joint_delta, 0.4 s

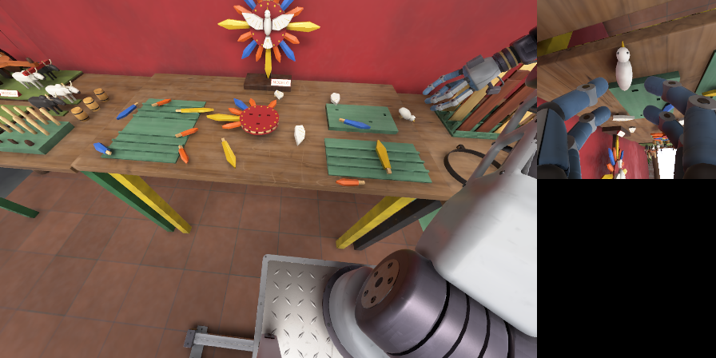R joints 37 60 44 31 91 154, 950 -319 937, 14 55 -83, -97 25 0, 38, tips 19 -27 147, 18 27 146, -18 27 146, -18 -27 147. Torso joints 339. Base. Camera 306 196 1299, 56 6 -83, 10 -100 0

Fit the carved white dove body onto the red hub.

R500500501500499500499t500500500i500501500m500500500r500500500 B500503500
